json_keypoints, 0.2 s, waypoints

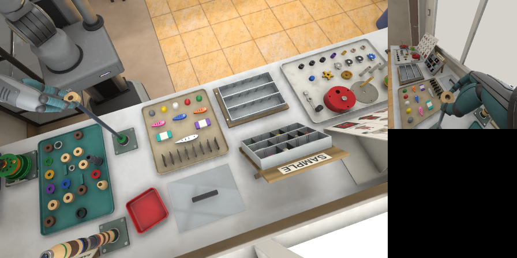R 479 83 1066, -18 47 -87, 93 37 0, 14, tips 12 20 105, 13 57 105, 6 38 53. Base. Camera 792 238 1419, -34 11 -93, 46 89 -6
{"arm": {"points": [501.1, 26.9, 1169.6, 463.3, 76.5, 1065.6, 495.2, 89.1, 1065.7], "thumb": [12.4, 20.4, 104.5], "index": [12.6, 57.0, 105.2], "middle": [5.8, 37.8, 52.8]}, "base": [0.0, 0.0, 0.000]}

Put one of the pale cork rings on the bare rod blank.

{"arm": {"points": [501.0, 26.9, 1154.6, 469.9, 79.1, 1050.6, 488.6, 86.5, 1050.7], "thumb": [12.9, 31.9, 101.4], "index": [14.5, 46.7, 102.2], "middle": [5.8, 37.8, 52.7]}}
